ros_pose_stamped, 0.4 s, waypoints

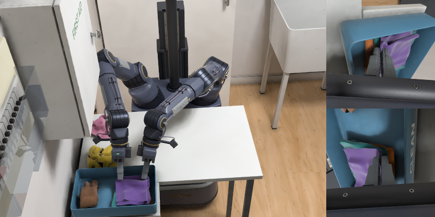R 691 -244 935, 50 -5 -86, -86 3 -51, 3. L 696 -152 936, 49 -26 -84, 87 3 49, 3. Base. Camera 1709 -53 2169, -75 -1 -66, 3 100 -5
right_pose: {position: {x: 0.6913, y: -0.2443, z: 0.9350}, orientation: {x: -0.669, y: 0.696, z: -0.198, w: 0.172}}
right_gripper: {position: 0.0031}
left_pose: {position: {x: 0.6963, y: -0.1524, z: 0.9363}, orientation: {x: 0.691, y: 0.664, z: 0.089, w: 0.273}}
left_gripper: {position: 0.0030}
base: {forward: 0.0000, left: 0.0000, turn_left: 0.000}

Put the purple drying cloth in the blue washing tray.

right_pose: {position: {x: 0.6915, y: -0.2448, z: 0.9350}, orientation: {x: -0.666, y: 0.698, z: -0.199, w: 0.171}}
right_gripper: {position: 0.0181}
left_pose: {position: {x: 0.6977, y: -0.1511, z: 0.9373}, orientation: {x: 0.689, y: 0.666, z: 0.091, w: 0.270}}
left_gripper: {position: 0.0180}
base: {forward: 0.0001, left: 0.0001, turn_left: 0.000}
